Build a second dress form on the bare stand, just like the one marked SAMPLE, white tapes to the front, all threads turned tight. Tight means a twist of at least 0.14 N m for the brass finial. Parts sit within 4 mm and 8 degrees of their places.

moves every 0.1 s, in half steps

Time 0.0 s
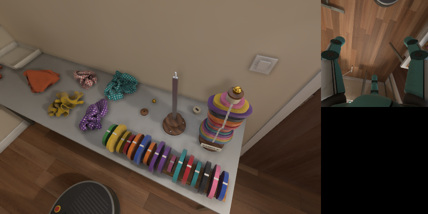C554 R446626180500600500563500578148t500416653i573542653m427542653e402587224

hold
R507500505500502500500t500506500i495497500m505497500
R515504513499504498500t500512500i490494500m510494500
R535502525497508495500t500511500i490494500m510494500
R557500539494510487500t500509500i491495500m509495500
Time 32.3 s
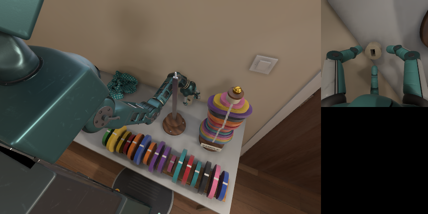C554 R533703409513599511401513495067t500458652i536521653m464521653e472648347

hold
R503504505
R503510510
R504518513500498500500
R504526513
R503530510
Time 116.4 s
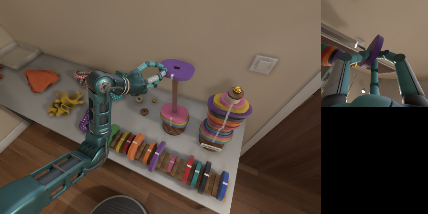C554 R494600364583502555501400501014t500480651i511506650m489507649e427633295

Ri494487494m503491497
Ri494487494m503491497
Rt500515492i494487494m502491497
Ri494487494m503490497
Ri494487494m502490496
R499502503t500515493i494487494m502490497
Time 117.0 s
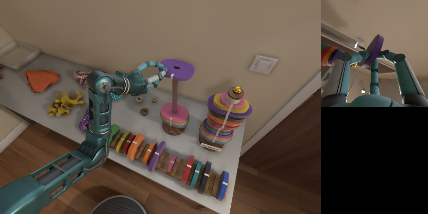C554 R494600364583502555501400501014t500480651i511506650m489507650e427633295

R497508504500502500500i494488494m502490497
R498518505i494488494m502490497
R497526504499502498500i494488495m502490497
R497536504i494488494m502490497
R498540501t500516492i494488494m502490497
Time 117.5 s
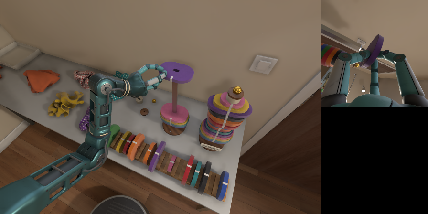C554 R493605365584501554501400501014t500480651i511507650m489507649e426635294

R500542500i494488494m502490497
R499538498i494488494m502490497
R500530500t500515492i494488494m502490497
R500520500i494488494m502490497
R500510500i494488494m502490497
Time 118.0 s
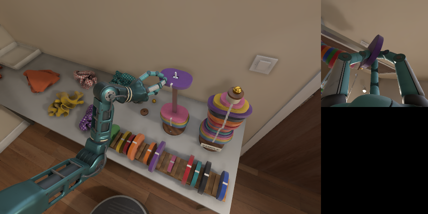C554 R493613365584501554500400501014t500480651i511507650m489507649e424639290

Ri494488494m502490497
Ri494488494m502490497
Ri494488494m502490497
Rt500511495i494493496m501492498
Rt500504499i498497499m500497500
Rt500499500i501500500m499500500
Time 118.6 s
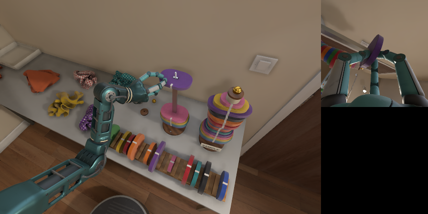C554 R493614365584501554500400501016t500479651i512507650m488507650e424640290

Rt500499500i501501500m499501500
Rt500499499i502501500m498501500
Rt500500499i502501500m498501500
Rt500496499i507504500m492505500
Rt500490500i515509501m485509502
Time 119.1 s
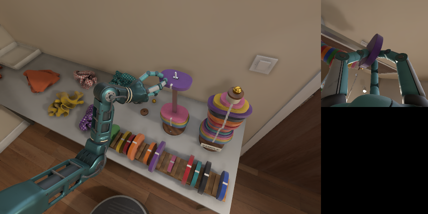C554 R493614365584501554500400501026t500474651i516509650m484510650e424640290

Rt500488501i517510501m485509502
Rt500492501i510506501m491505502
Rt500496501i503502501
R500506500t500500501
R500512500
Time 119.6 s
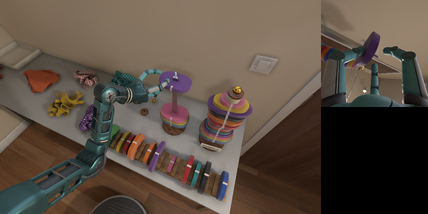C554 R493614365584501554500400501052t500463652i529517652m472516652e424640290

R500528500
R500544500t500501500
R500568500
R499584498
R499596498
